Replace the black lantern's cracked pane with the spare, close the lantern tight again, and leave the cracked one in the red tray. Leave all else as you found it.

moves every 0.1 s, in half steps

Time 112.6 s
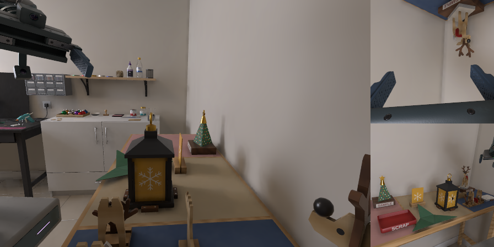C512 R457494315565542437565513575110e340471313

hold
R503498506
R506496513504500501500
R514494530511502507500
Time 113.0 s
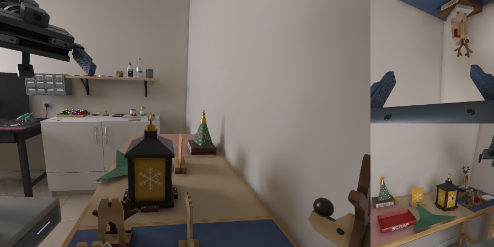C512 R457493316565543437564512575110e341471313

R524496549520504512460
R535502572531506518460
R539508588539510525460
R541518598548512530478
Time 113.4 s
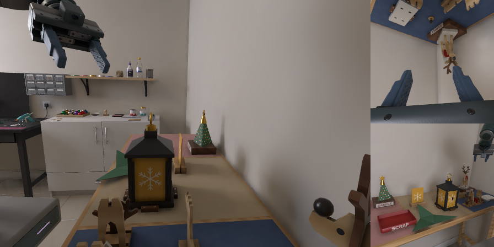C512 R464494333553567448567504574048e355465321

R541526602551514534500
R541532602553516536500
R541536602551518538500
R539536602549518538500
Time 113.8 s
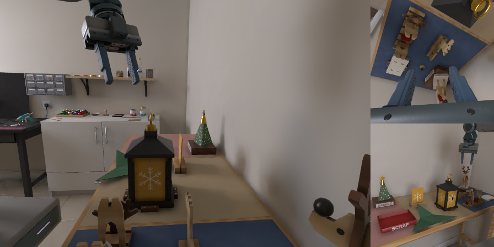C512 R472500352530591470575497566048e375461335

R537536600545518537500
R534532592538514531500
R530526577530512526500
R523518556520508518500
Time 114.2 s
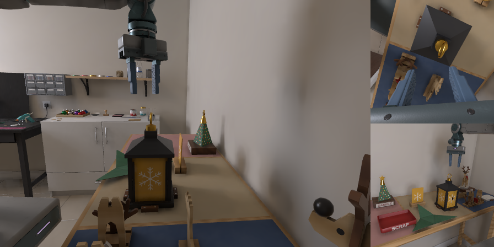C512 R480507373503600496582499557048e394463348

R515512536511504511500
R506506519
hold
R500500500
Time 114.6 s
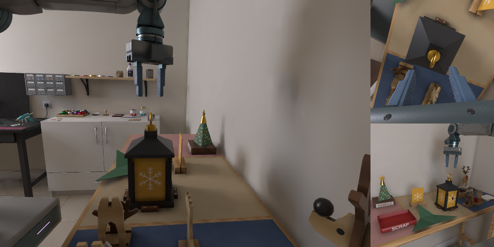C512 R482508376500600500583500556048e399464351

hold
hold
R500504500500502500500
R502508500500504500500
R506520499500506500500
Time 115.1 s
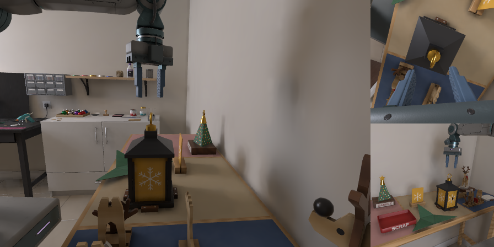C512 R482509376500600500584500555048e399464351

R508532499500506500500
R508546499500508500500
R506554501500508500500
R504558501500506500500
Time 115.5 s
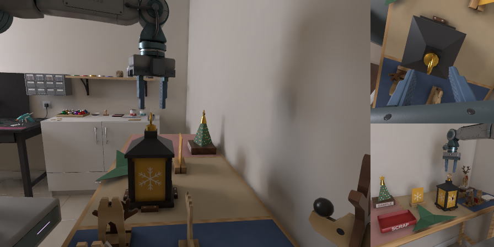C512 R483516376500600500586500551048e400465351

R504554499
R502544498
R500532500
R498520500
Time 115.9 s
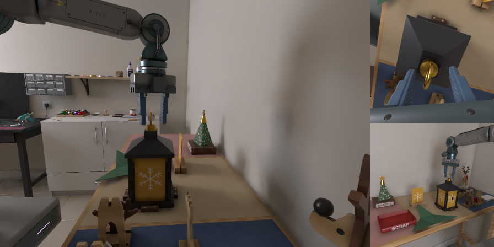C512 R484527376500600500587500549048e400465351

R500510500
R500504498
hold
R500500500
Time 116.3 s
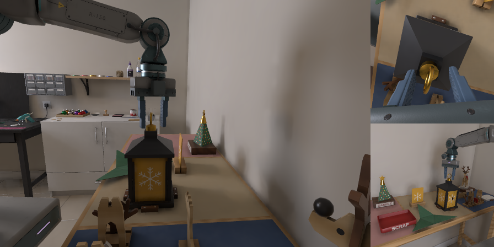C512 R484529376500600500587500549048e400465351

R500500500500500500460
R500500500500500500460
R500500500500500500460
R502500500500500500473
hold
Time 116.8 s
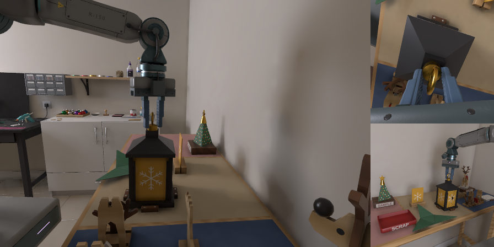C512 R484529376500600500587500549026e400465351

hold
hold
hold
R500500500500484500500
R500500500500462500500
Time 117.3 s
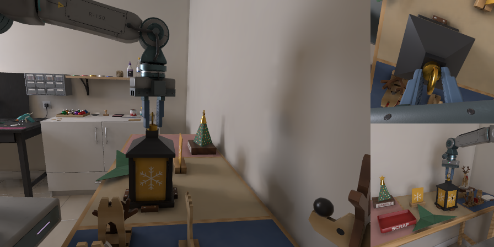C512 R484529376500600500585500553026e400465351

R502500500502430500500
R502500500500404502500e502500502
R502498500500390502500
R500498500500392500500
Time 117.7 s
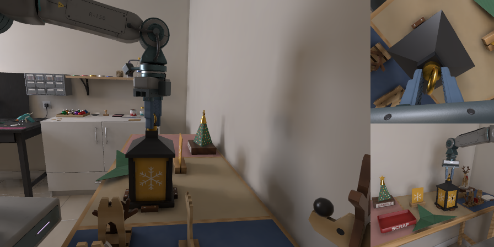C512 R484529377500600500528500596026e400465351

R500498498500416500500
R502498498500446500500
R502498498500474500500
hold
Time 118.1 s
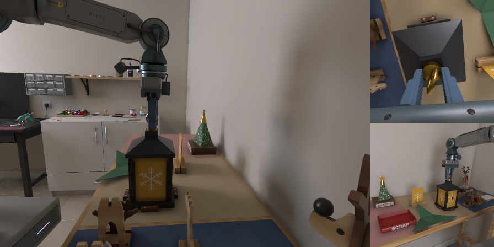C512 R484529377500600500494500600026e400465350

hold
R502498498498516500522
R502498498498538500500
R500500500500568500500
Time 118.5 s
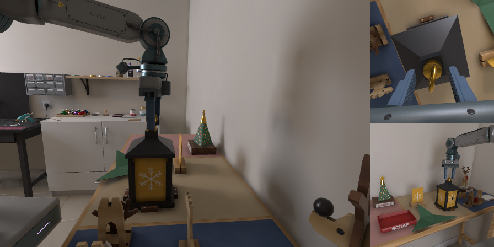C512 R484529376500600500506500600048e401465350

R498500500500592500500
R500500500500604500500
R500500500498606500500
R500500500498606500500
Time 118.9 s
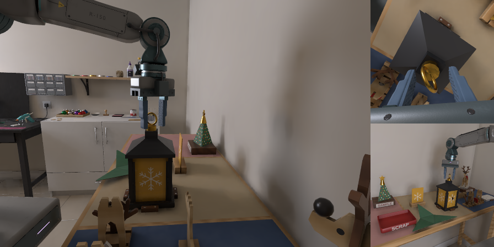C512 R484529376500600500577500564048e400465351

R500500500498606500500
R500500500500606498500e496502513
R500500500500608498500
R498500500500608500500
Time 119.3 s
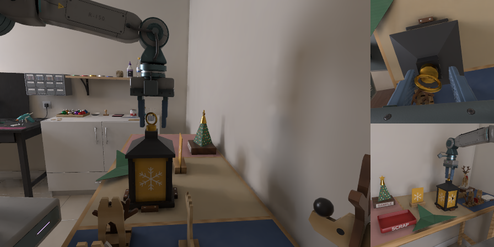C512 R484529377500600500600500492048e399465353

R500500498498606500500
R500500500498606500500
R500498502500606500500
R500500500500606500500
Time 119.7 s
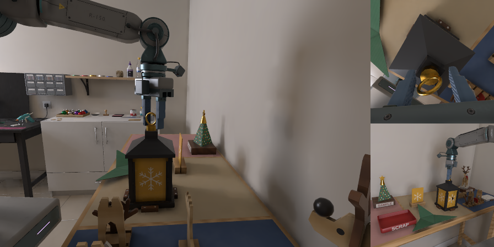C512 R484529377500600500566500425048e399465354

R500500498500606500500
R500500500498608500500
R500498500498608500500
R500500500500606498500
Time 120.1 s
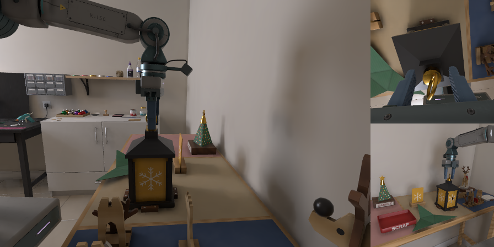C512 R484529377500600500494500400048e399465355

R500500500500606498500
R500500500500606500500e496502515
R500500500500602500500
R498500500498580500500
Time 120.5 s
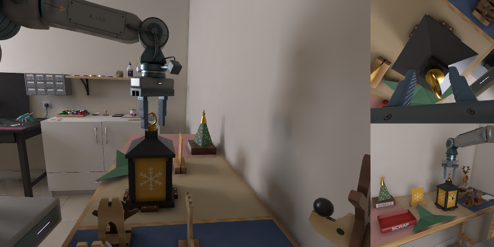C512 R484529377500600500433500425048e398465357

R500498498498552500460
R502500500500524500460
R500500500502502500467
R500500502500482500500
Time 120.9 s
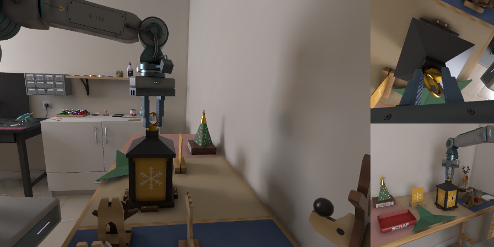C512 R484529376500600500419500442026e398466358

R502500502500462500500
R502500500500432500500
R502500500502406500500
R502500500502396500500
